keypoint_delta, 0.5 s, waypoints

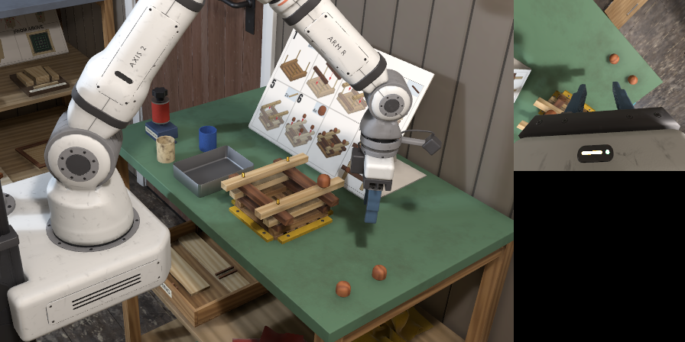R 229 703 1024, 0 100 0, -11 0 -99, 47. Base. Camera 828, 2 53 85, 100 -3 0

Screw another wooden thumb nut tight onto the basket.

R522559458461501489541500506 B500500500
